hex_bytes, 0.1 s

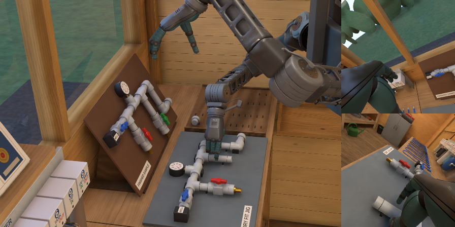R 120 1058 1639, 0 100 0, -24 0 -97, 20, tips 15 23 125, 15 71 125, 6 43 73, -10 40 65. L -15 554 1398, 0 100 0, 100 0 10, 96, tips 15 12 123, 21 -106 124, 4 -106 125, -13 -107 122. Base. Camera 1107, -2 47 88, 100 5 0

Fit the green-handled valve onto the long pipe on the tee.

7EB7D572B7F9802865CBA800800800800800800800800800800800800800800800800800800000800800800800800800800800800800800800800800800
